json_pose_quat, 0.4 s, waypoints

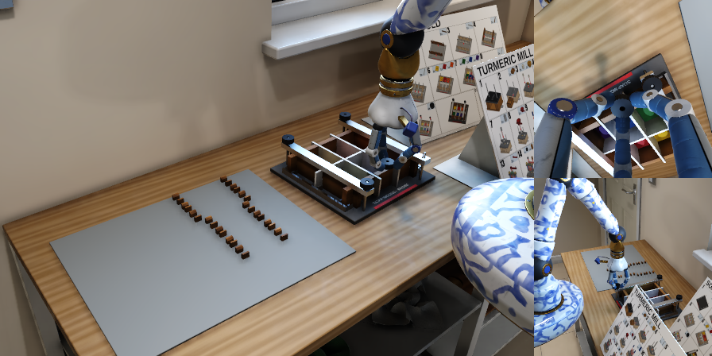R 401 13 120, -2 -1 -100, 93 36 -3, 21, tips 0 -19 146, 15 9 146, -16 9 146. Base. Camera -46 839 662, 57 -62 -54, -73 -68 1
{"arm": {"position": [0.401, 0.013, 0.120], "rotation": [0.006, -0.566, -0.824, 0.012], "gripper": 0.021, "thumb": [0.000, -0.019, 0.146], "index": [0.015, 0.009, 0.146], "middle": [-0.016, 0.009, 0.146]}, "base": [0.000, 0.000, 0.000]}

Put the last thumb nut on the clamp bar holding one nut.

{"arm": {"position": [0.395, -0.091, 0.120], "rotation": [0.013, -0.313, -0.949, 0.019], "gripper": 0.006, "thumb": [0.000, -0.008, 0.141], "index": [0.000, 0.001, 0.137], "middle": [-0.001, 0.001, 0.138]}}
